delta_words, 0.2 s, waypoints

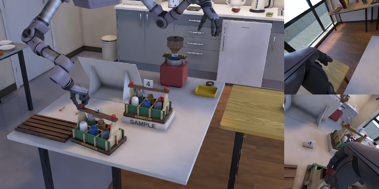R -328 775 1453, 1 100 -3, 78 1 62, 14, tips 15 33 124, 22 62 125, 5 62 124, -12 43 56, -28 40 51. L 372 488 1811, -17 98 -5, -60 -7 80, 96, tips 15 12 123, 26 -105 124, 5 -106 125, -16 -106 122, -40 -102 103. Base. Camera 966, 0 44 90, 100 1 0

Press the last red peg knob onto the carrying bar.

R down 5 close 14t501515495i500492497m500493498r500499500l500500500 L right 0 B500500500
